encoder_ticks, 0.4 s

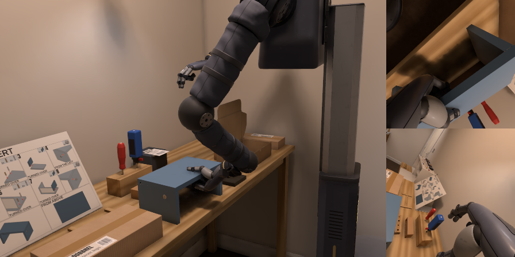R joints 89 71 -116 122 51 -9 26, 476 -171 379, 24 29 -93, 60 71 37, 72, tips 14 3 124, 24 90 125, 7 91 126, -10 40 66, -22 39 60. L joints 31 22 -121 86 -41 -81 -55, 368 88 113, 98 -14 16, -16 0 99, 10, tips 17 -31 124, 25 -55 124, 4 -55 124, -11 -55 120, -27 -54 109. Torso joints 917. Base. Camera -181 1200 569, 42 -88 -23, -91 -42 -4
3058,2851,725,3432,2623,1946,2342,72,14,3,124,24,90,125,7,91,126,-10,40,66,-22,39,60,2400,2293,675,3023,1578,1122,1421,10,17,-31,124,25,-55,124,4,-55,124,-11,-55,120,-27,-54,109,917,0,0,2048

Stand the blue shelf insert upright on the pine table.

3058,2851,725,3431,2623,1946,2342,73,14,3,125,24,90,125,7,91,126,-10,40,66,-21,39,60,2399,2293,675,3023,1577,1122,1421,15,17,-27,125,25,-59,124,4,-59,125,-11,-58,120,-27,-57,109,917,0,0,2048
